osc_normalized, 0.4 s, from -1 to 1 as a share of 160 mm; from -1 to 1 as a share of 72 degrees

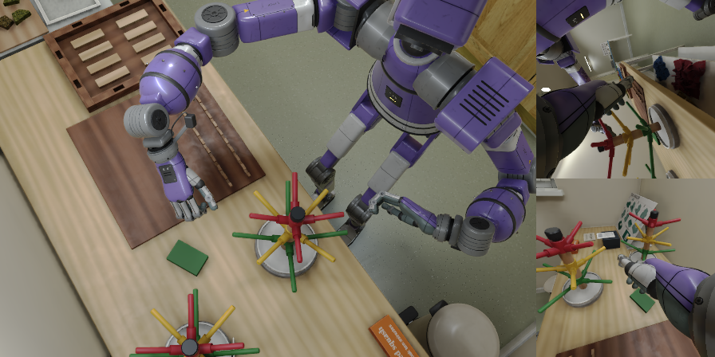R 575 -124 192, -41 26 -87, 67 74 -10, 0, tips 64 95 79, 23 80 105, 4 84 111, -13 78 106. L 322 195 136, 83 -41 -37, 44 90 -2, 0, tips 65 -96 80, 23 -81 105, 5 -84 111, -13 -78 106. Base. Camera 817 237 1266, -32 -25 -92, -72 69 6

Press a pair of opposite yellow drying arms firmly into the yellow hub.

[-0.011, -0.032, -0.005, 0.000, 0.000, 0.000, 1.00, 0.000, 0.000, 0.000, 0.000, 0.000, 0.000, 0.000, 0.000, 0.000, 0.000, 0.000, 0.000, 0.000, 0.000, 0.000, 0.002, 0.002, 0.000, 1.00, 0.000, 0.000, 0.000, 0.000, 0.000, 0.000, 0.000, 0.000, 0.000, 0.000, 0.000, 0.000, 0.000, 0.000, 0.000]
